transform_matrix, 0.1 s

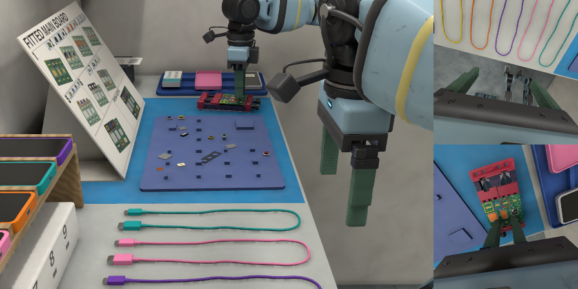R 469 -446 45, -1 0 -100, -23 -97 1, 23. L 405 226 142, 0 0 -100, 0 -100 0, 110. Base. Camera 572 722 426, -3 -91 -41, -100 4 0
right matrix: 0.973 -0.232 -0.012 0.469 -0.232 -0.973 -0.004 -0.446 -0.010 0.006 -1.000 0.045; gripper: 0.023
left matrix: 1.000 0.000 0.000 0.405 0.000 -1.000 -0.001 0.226 0.000 0.001 -1.000 0.142; gripper: 0.110
base: 0.000 0.000 0.000

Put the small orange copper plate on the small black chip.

right matrix: 0.972 -0.233 -0.012 0.469 -0.233 -0.972 -0.004 -0.446 -0.011 0.007 -1.000 0.050
left matrix: 1.000 0.000 0.000 0.404 0.000 -1.000 -0.001 0.226 0.000 0.001 -1.000 0.142
